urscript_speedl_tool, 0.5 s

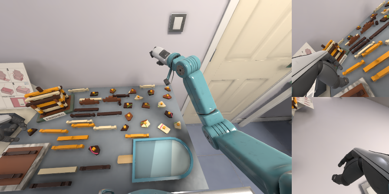R 53 244 522, -11 60 79, -68 -63 38, 18, tips 15 24 124, 16 69 125, 6 44 75. L -529 400 171, 0 100 0, 15 0 -99, 18, tips 15 -24 124, 16 -69 125, 6 -44 75. Base. Head -4 46. Camera 552, 0 72 69, 100 0 0

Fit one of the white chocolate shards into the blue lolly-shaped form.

speedl(in_tool([0.210, -0.051, 0.154, 0.72, 0.71, 0.42]), a=5) # right
rq_move(208) # right
set_thumb([0.000, 0.000, 0.000]) # right
set_index([0.000, 0.000, 0.000]) # right
set_middle([0.000, 0.000, 0.000]) # right
speedl(in_tool([0.000, 0.000, 0.000, 0.00, 0.00, 0.00]), a=5) # left
rq_move(208) # left
set_thumb([0.000, 0.000, 0.000]) # left
set_index([0.000, 0.000, 0.000]) # left
set_middle([0.000, 0.000, 0.000]) # left
set_base([0.000, 0.000, 0.000])
set_head([0.00, 0.00])
